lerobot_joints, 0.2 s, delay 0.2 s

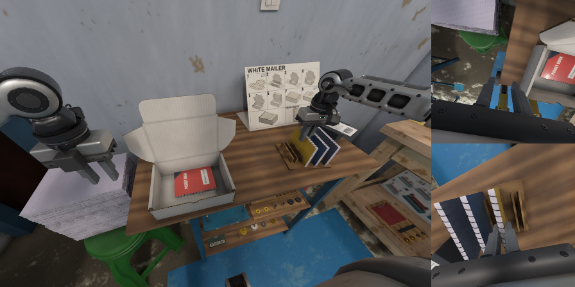R joints 89 73 -92 85 -90 87 23, 442 -459 936, 0 0 -100, 19 98 0, 9. L joints 98 51 -91 116 97 -92 64, 391 188 993, 0 0 -100, -2 -100 0, 33. Torso joints 408. Base. Head -15 42. Camera 121 -22 1288, 72 -19 -67, -26 -97 0
{"right_j1.pos": 89.4, "right_j2.pos": 72.9, "right_j3.pos": -92.5, "right_j4.pos": 85.2, "right_j5.pos": -89.9, "right_j6.pos": 87.0, "right_j7.pos": 23.2, "right_grip.pos": 9, "left_j1.pos": 97.8, "left_j2.pos": 50.8, "left_j3.pos": -91.4, "left_j4.pos": 115.7, "left_j5.pos": 96.7, "left_j6.pos": -92.2, "left_j7.pos": 63.9, "left_grip.pos": 30, "t1.pos": 407.9, "forward.pos": 0.0, "left.pos": 0.0, "turn_left.pos": 0.0, "pan.pos": -14.9, "tilt.pos": 42.0}

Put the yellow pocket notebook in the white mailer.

{"right_j1.pos": 93.3, "right_j2.pos": 72.9, "right_j3.pos": -89.8, "right_j4.pos": 86.4, "right_j5.pos": -89.6, "right_j6.pos": 93.4, "right_j7.pos": 23.4, "right_grip.pos": 0, "left_j1.pos": 97.8, "left_j2.pos": 50.8, "left_j3.pos": -91.4, "left_j4.pos": 115.7, "left_j5.pos": 96.6, "left_j6.pos": -92.2, "left_j7.pos": 63.9, "left_grip.pos": 30, "t1.pos": 407.9, "forward.pos": -0.1, "left.pos": 0.0, "turn_left.pos": 0.0, "pan.pos": -14.9, "tilt.pos": 42.0}
